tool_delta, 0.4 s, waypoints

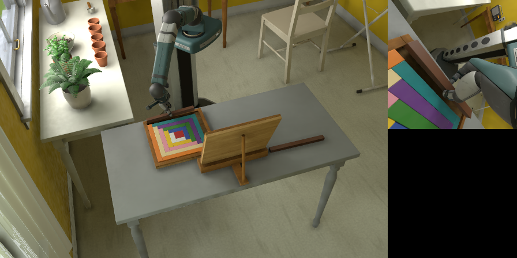R -206 1401 1483, 37 92 -12, -26 23 94, 10, tips 16 28 124, 15 63 125, 7 44 64. Base. Camera 2216, -4 72 69, 100 5 0

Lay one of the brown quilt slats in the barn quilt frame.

R502499511500501500490t500507498i501493498m500500500 B500500500
